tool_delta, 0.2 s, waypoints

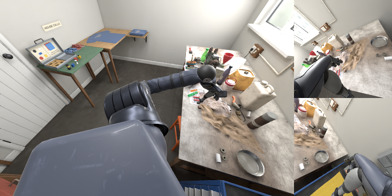R 503 406 -66, 0 100 0, 97 0 26, 72, tips 15 -12 123, 16 105 124, 6 44 74, -10 40 67, -21 39 60. L 353 453 362, 0 100 0, -97 0 -26, 96, tips 15 12 123, 21 -106 124, 4 -106 125, -13 -107 122, -28 -104 102. Base. Head 75 50. Camera 1579, 0 77 64, 100 0 0

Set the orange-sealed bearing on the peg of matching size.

R502499499500500500499t500500500i500500500m500500500r500500500l500500500 L499501501500500500500 B500500419 E499500
